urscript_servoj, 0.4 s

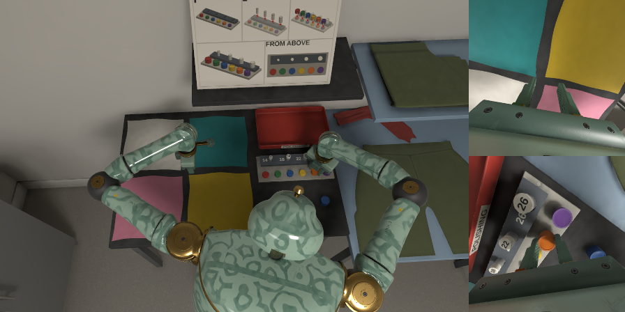R joints 121 24 -115 90 127 -84 113, 573 -116 41, 1 0 -100, -46 -89 0, 31. L joints 111 78 -89 124 131 -115 12, 438 356 97, 0 0 -100, -95 -31 0, 43. Torso joints 172. Base. Camera -35 61 1197, 45 12 -89, 26 -96 0
servoj([2.1041, 0.4125, -2.0082, 1.5667, 2.2217, -1.4672, 1.9667]) # right
rq_move(184) # right
servoj([1.9315, 1.3634, -1.5484, 2.1593, 2.2928, -2.0039, 0.2068]) # left
rq_move(156) # left
set_torso([0.172])
set_base([0.000, 0.000, 0.0000])

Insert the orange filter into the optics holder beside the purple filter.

servoj([2.0818, 0.4055, -2.0088, 1.5529, 2.2021, -1.4542, 1.9522]) # right
rq_move(193) # right
servoj([1.9310, 1.3613, -1.5486, 2.1555, 2.2929, -2.0040, 0.2051]) # left
set_base([0.000, 0.000, 0.0002])
